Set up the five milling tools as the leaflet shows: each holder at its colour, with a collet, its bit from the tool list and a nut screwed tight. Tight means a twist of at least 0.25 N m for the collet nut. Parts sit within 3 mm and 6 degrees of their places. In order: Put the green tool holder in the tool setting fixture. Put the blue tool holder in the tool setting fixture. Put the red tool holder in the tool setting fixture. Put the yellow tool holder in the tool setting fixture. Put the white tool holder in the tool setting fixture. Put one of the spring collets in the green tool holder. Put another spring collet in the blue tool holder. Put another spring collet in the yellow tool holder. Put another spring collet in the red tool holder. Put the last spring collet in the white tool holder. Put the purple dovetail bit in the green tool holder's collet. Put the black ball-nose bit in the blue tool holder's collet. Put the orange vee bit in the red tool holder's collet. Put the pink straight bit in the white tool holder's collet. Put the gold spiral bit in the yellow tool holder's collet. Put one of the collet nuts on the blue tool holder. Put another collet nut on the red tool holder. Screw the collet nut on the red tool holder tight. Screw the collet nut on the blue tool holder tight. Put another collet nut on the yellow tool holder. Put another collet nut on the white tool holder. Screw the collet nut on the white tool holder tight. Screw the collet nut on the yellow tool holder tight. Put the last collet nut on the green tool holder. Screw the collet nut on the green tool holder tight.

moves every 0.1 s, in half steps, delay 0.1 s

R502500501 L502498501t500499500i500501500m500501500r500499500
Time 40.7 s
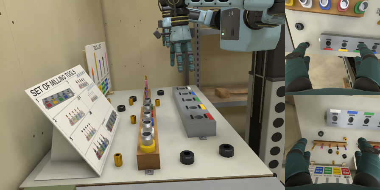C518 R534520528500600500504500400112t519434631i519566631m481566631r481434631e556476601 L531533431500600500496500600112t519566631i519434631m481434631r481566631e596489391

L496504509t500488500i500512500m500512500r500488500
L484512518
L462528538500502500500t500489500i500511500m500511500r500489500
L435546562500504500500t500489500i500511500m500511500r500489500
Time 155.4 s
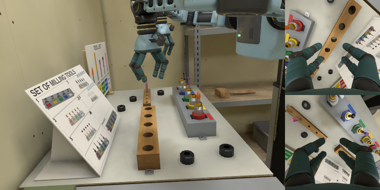C518 R517528513500600499567499426032t519476631i519524631m481524631r481476631e571489563 L502537417500600500411500454046t519530631i519469631m481469631r481531631e549487355

R413524644
R418556632
R427588618
R440622598
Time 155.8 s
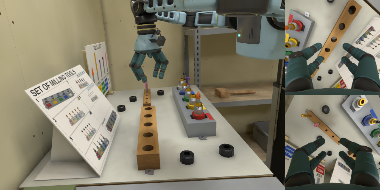C518 R504536533501600499567498426032t519476631i519524631m481524631r481476631e573493564 L502537417500600500411500454046t519530631i519469631m481469631r481531631e549487355

R455644575e490542492
R470660551e491548490
R482664534e488550486
R492656518e485552483
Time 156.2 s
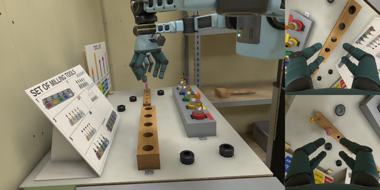C518 R497565544501600499567499426032t519476631i519524631m481524631r481476631e571500563 L502537417500600500411500454046t519530631i519469631m481469631r481531631e549487355

R498638509e485548481
R501604504
R502570500
R504538499
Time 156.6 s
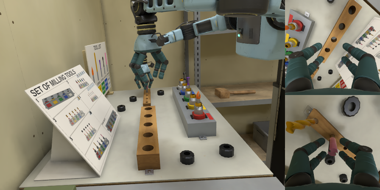C518 R496581545501600500567499426032t519476631i519524631m481524631r481476631e569507560 L502537417500600500411500454046t519530631i519469631m481469631r481531631e549487355

hold
hold
R502500500
hold
hold
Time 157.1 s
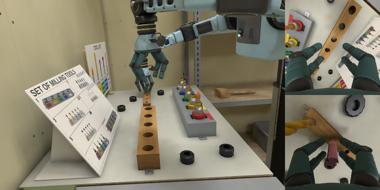C518 R496584545500600500567500426032t519476631i519524631m481524631r481476631e569508560 L502537417500600500411500454046t519530631i519469631m481469631r481531631e549487355

R501500496500498500500t500512500i500488500m500488500r500512500
R499500494
Rt500502499i500497499m500497499r500503499
Rt500506498i500490497m500490497r500509497
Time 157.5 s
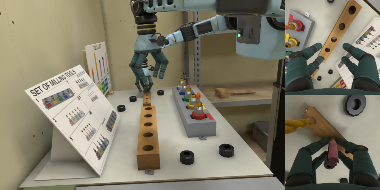C518 R496584544500600500568500427015t519484631i519515631m481515631r481485631e568508559 L502537417500600500411500454046t519530631i519469631m481469631r481531631e549487355

Rt500503499i500496499m500496499r500504499
Rt500509498i500489497m500488497r500511497
Rt500511496i500485494m500485494r500515494
R502494500t500512495i500482492m500485493r500515493
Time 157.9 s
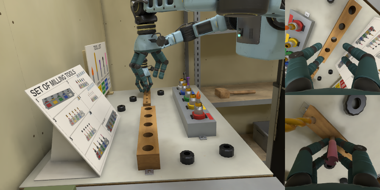C518 R496584544500600500568500427007t519489630i519512630m481506629r481494628e568508559 L502537417500600500411500454046t519530631i519469631m481469631r481531631e549487355

R502480500i500482491
R503460497
R513438495
R528422487i500482492
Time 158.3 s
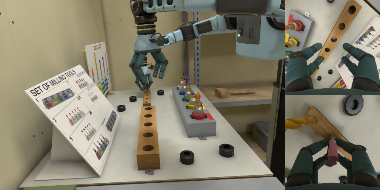C518 R496579544500600500568500427006t519489630i519511630m481505628r481494628e570506561 L502537417500600500411500454046t519530631i519469631m481469631r481531631e549487355

R563416474500502500500
R598416457
R630420444
R647424436e582466547
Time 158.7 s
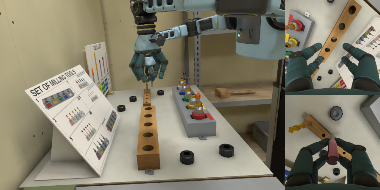C518 R513563536498600500567501426006t519489630i519511630m481505628r481494628e581501569 L502537417500600500411500454046t519530631i519469631m481469631r481531631e549487355

R653428435
R651434435
R634450441
R611468451
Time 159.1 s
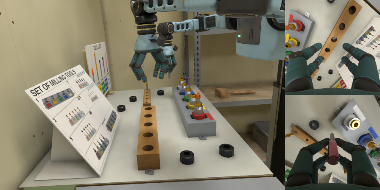C518 R535553527498600501567502426006t519489630i519511630m481505628r481494628e595497575 L502537417500600500411500454046t519530631i519469631m481469631r481531631e549488355

R576492466
R547510480
R522514490
hold
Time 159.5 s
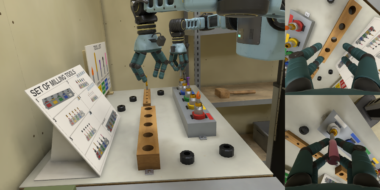C518 R545554522499600500567501426006t519489630i519511630m481505628r481494628e599497576 L502537417500600500411500454046t519530631i519469631m481469631r481531631e549488355

R505502497
hold
hold
hold
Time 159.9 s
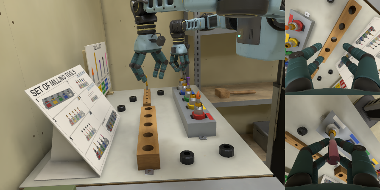C518 R545554522500600500567500426006t519489630i519511630m481505628r481494628e599497576 L502537417500600500411500454046t519530631i519469631m481469631r481531631e549488355

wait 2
R501500498
R501500496
hold
R501498498
hold
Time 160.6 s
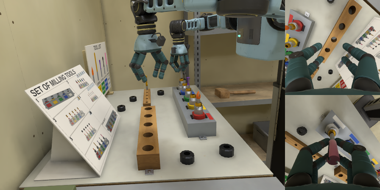C518 R545554522500600500567500426006t519489630i519511630m481505628r481494628e599497576 L502537417500600500411500454046t519530631i519469631m481469631r481531631e549488355

hold
R502498500
R502500500
R502504500
R502508500
R502508500
R502508500
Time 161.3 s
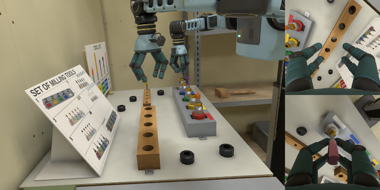C518 R545555522500600500567500426006t519489630i519511630m481505628r481494628e599497576 L502537417500600500411500454046t519530631i519469631m481469631r481531631e549488355

R502510500
R502514500
R502520500
R502524501
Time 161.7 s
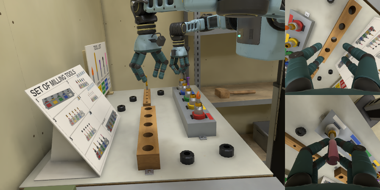C518 R545558522500600500567500426006t519489630i519511630m481505628r481494628e599498576 L502537417500600500411500454046t519530631i519469631m481469631r481531631e549488355

R502526501
R502524501t500511496i500481490
R502522501
R502516500
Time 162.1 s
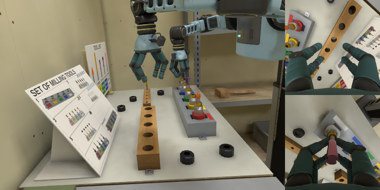C518 R545563522500600500567500426006t519489630i519511630m481505628r481494628e599499576 L502537417500600500411500454046t519530631i519469631m481469631r481531631e549488355

R502510500
R502506500i500482491
Rt500510496i500483492m500490495r500510495
hold
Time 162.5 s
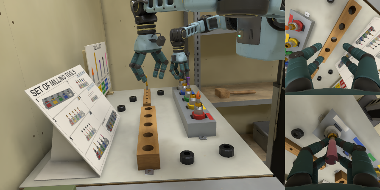C518 R545564522500600500567500426006t518489630i519511630m481505628r481494628e599499576 L502537416500600500411500454046t519530631i519469631m481469631r481531631e549488355

Rt500509496i500484492
Rm500491495
Rr500509496
hold
Rt500505499i500492497m500495498r500505498 L505504495500498500500t500503500i500498500m500497500r500502500
R502500500500502500500t500500501i500499500m500500501r500501500 L511516485500494500500
Rt500498500i500502500m500502500r500498500 L522536466500482500500
Rt500496500i500504500m500504500r500496500 L534558446500468500500
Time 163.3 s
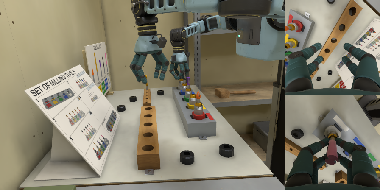C518 R545564522500600500567500425010t518487631i519513631m481507629r481492629e599499576 L504541413500600500414500448050t519533631i519467631m481467631r481533631e550489353

R504490499t500489500i500510500m500512501r500488501 L544576429500450500500
R504472499500498500500i500512500m500514502r500487502 L548586420500438500500
R500440500i500508500m500512502r500488502 L551590415500428500500
R496404499m500508501 L551592415500424498500e563524441
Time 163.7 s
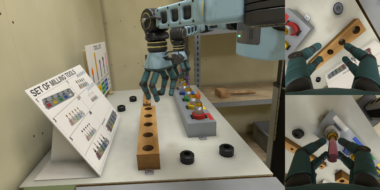C518 R545560523500600500567500426030t518477631i519523631m481519631r481481630e600498576 L511554401499600500435499424050t519533631i519467631m481467631r481533631e559495342

R488372501r500495501 L551592417500424498500
R476352504 L551594417500424498500
R460356506 L548592422500432500500
R440378509502498500500r500499500 L543590431500442500500
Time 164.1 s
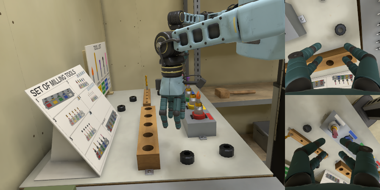C518 R541537523500600500567500426032t518476631i519524631m481523631r481476631e596494576 L519570387500600500474500403050t519533631i519467631m481467631r481533631e571499333

R415416515e427474473 L532578448500458500500
R390458524 L521560468500472500500
R372490541 L513538484
R364512565 L506518492500494500500
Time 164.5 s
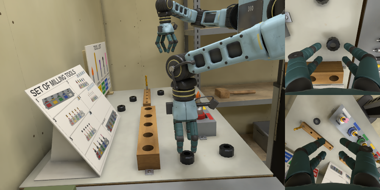C518 R521527528501600500568499427032t518476631i519524631m481524631r481476631e584490571 L523582380500600500495500400050t519533631i519467631m481467631r481533631e575501330

R374524590
R394528611 L502500500
R418544616
R438568606 L502498501
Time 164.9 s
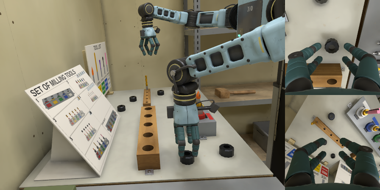C518 R504531544501600499568498427032t518476631i519524631m481524631r481476631e576492566 L523583380500600500495500400050t519533631i519467631m481467631r481533631e576502330

R454600588
R467630566e488532493
R479652547
R487664532
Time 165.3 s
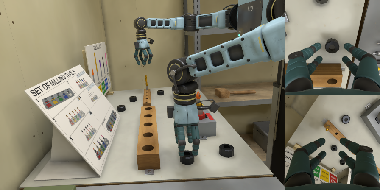C518 R497551556501600499568499427032t518476631i519524631m481524631r481476631e573497565 L523583380500600500495500400050t519533631i519467631m481467631r481533631e576502330

R495660520
R499646511
R503618503
R504584501
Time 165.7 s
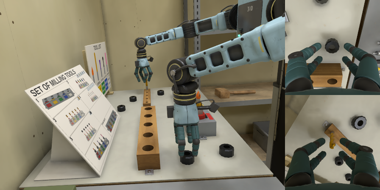C518 R496577559501600500568499426032t518476631i519524631m481524631r481476631e571506562 L523583380500600500495500400050t519533631i519467631m481467631r481533631e576502330

R504552501
hold
R502508500
hold
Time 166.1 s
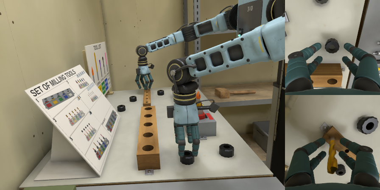C518 R497583559500600500568500426032t518476631i519524631m481524631r481476631e571509561 L523583380500600500495500400050t519533631i519467631m481467631r481533631e576502330

hold
R502500500
Rt500506500i500495500m500494500r500506500
R502500500t500512500i500489500m500488500r500512500
R502502500500498500500i500489500
Rt500503499i500496499m500495499r500505499
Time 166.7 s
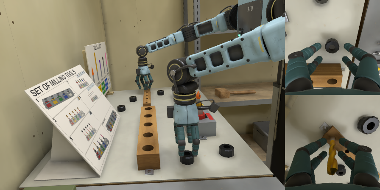C518 R496584559500600500568500426018t518484631i519518631m481517631r481483631e571509561 L523583380500600500495500400050t519533631i519467631m481467631r481533631e576502330

R504500499500502500500t500507497i500489496m500489496r500511496
Rt500503499i500498499m500497499r500503499
Rt500507498i500491497m500491497r500509497
R502498500t500510496i500485494m500488495r500512495
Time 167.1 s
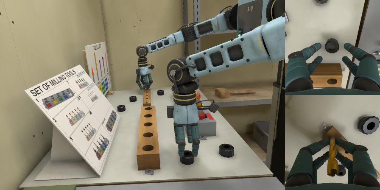C518 R497584559500600500567500426009t518489630i519513630m481508629r481491629e571509561 L523583380500600500495500400050t519533631i519467631m481467631r481533631e576502330

R502496500t500512495i500482492m500486493r500514493
R502482500
R501464498r500512494
R504444491
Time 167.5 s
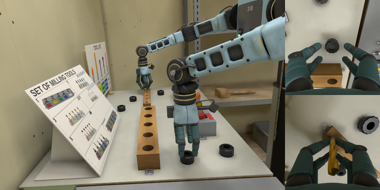C518 R496583559500600500567500426006t518489630i519512630m481505628r481494628e571508562 L523583380500600500495500400050t519533631i519467631m481467631r481533631e576502330

R511430479e510470514
R524432449e515472517
R538440414e517478516
R551454382e514482513
